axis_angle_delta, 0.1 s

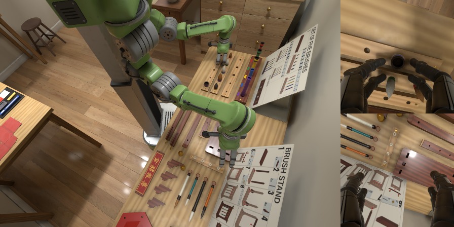R 383 -446 178, 0 0 -100, 0 100 0, 126, tips 18 -74 147, 18 74 147, -18 74 147, -18 -74 147. L 430 178 24, 0 0 -100, 16 99 0, 46, tips 19 31 147, 18 -31 146, -18 -31 147, -18 31 146. Base. Camera 279 -664 866, -16 47 -87, 99 7 -15

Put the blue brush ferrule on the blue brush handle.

right position: 0.0 0.0 0.0; rotation: 0.06 1.00 -0.01 0.1; index: 0.0 0.0 0.0; middle: 0.0 0.0 0.0; ring: 0.0 0.0 0.0
left position: 0.0 0.0 -0.2; gripper: 3.5; thumb: 0.0 -0.9 0.0; index: 0.0 0.8 0.0; middle: 0.0 0.9 0.0; ring: 0.0 -0.8 0.0
base: 0.0 0.0 0.0
